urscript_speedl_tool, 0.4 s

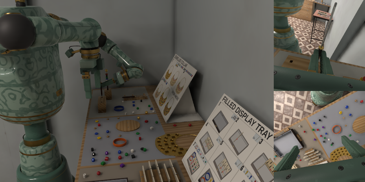R -170 305 929, 0 100 0, 13 0 99, 110. L -213 462 1489, -94 33 -12, -12 0 99, 7. Base. Camera 591, -1 32 95, 100 4 0

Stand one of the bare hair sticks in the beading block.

speedl(in_tool([0.000, 0.000, 0.000, 0.00, 0.00, 0.00]), a=5) # right
rq_move(0) # right
speedl(in_tool([-0.019, 0.002, 0.006, -0.01, -0.01, 0.02]), a=5) # left
rq_move(255) # left
set_base([0.000, 0.000, 0.000])
